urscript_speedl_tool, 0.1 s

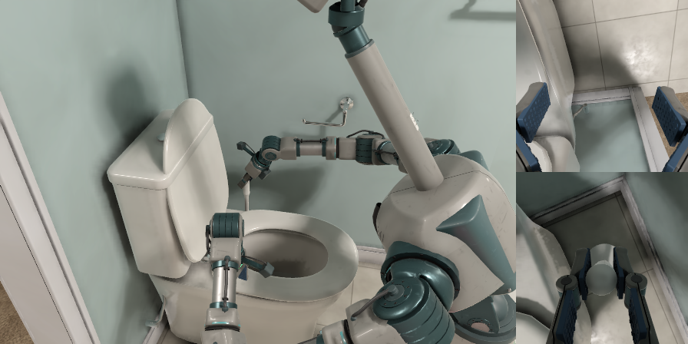R -79 939 1295, -46 84 29, 57 3 82, 22. L -87 862 717, 0 100 0, -41 0 -91, 96. Base. Camera 1411, -2 57 82, 100 3 0

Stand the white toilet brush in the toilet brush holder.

speedl(in_tool([-0.085, 0.001, 0.118, 0.00, 0.00, 0.00]), a=5) # right
rq_move(252) # right
speedl(in_tool([0.000, 0.000, 0.000, 0.00, 0.00, 0.00]), a=5) # left
rq_move(0) # left
set_base([0.000, 0.000, 0.00])
